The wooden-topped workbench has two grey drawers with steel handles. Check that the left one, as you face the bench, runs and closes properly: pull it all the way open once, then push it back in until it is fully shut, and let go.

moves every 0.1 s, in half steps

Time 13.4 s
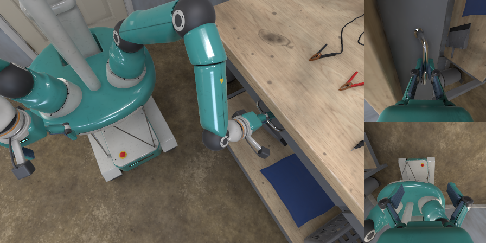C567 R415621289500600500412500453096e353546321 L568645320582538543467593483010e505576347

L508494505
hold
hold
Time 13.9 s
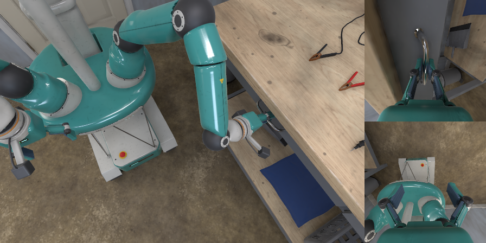C567 R415622289500600500412500453096e353546321 L568645321582537543467593483015e505576347

L502496502
L494498499
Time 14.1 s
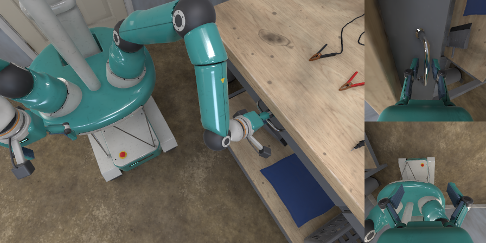C567 R415622289500600500412500453096e353546321 L568645321582537544467593483038e505576347

L483494493
L473488486
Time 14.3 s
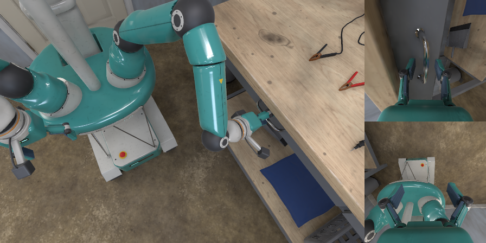C567 R415622289500600500412500453096e353546321 L566644320582538544467593483046e504575347

L450474474
L428464462500500500540
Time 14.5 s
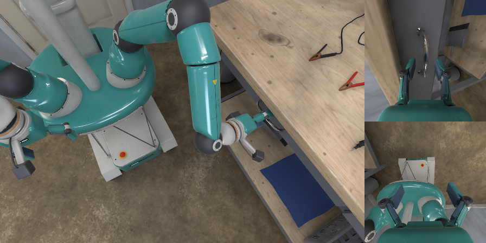C567 R415622289500600500412500453096e353546321 L560641316582538543467593483046e501574346

L418460457500500500540
L422464460500500500540
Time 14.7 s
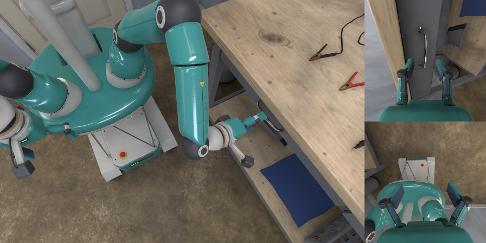C567 R415622289500600500412500453096e353546321 L551637311582537543467593483058e497572343

L441472471500500500540
L464482481500500500532
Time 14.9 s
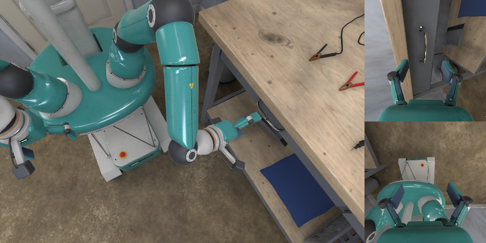C567 R415622289500600500412500453096e353546321 L546635309582537543467593483084e493570342

L483492491
hold
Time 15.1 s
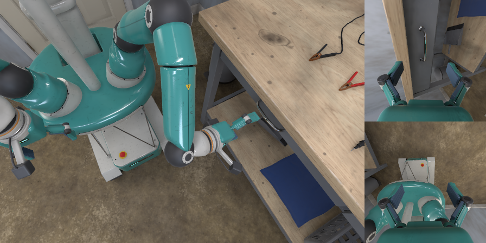C567 R415622289500600500412500453096e353546321 L544635308582537543467593483096e492570341

hold
hold
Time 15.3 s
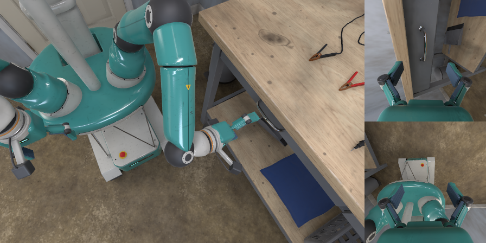C567 R415622289500600500412500453096e353546321 L544635308582537543467593483096e492570341

hold
hold
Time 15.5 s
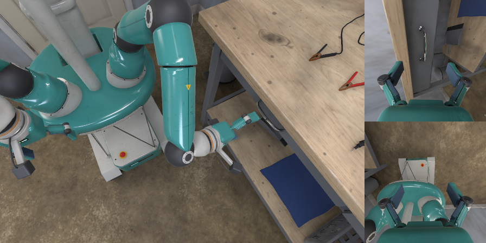C567 R415622289500600500412500453096e353546321 L544635308582537543467593483096e492570341

hold
hold
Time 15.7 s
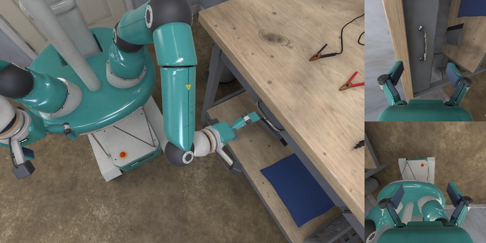C567 R415622289500600500412500453096e353546321 L544635308582537543467593483096e492570341

hold
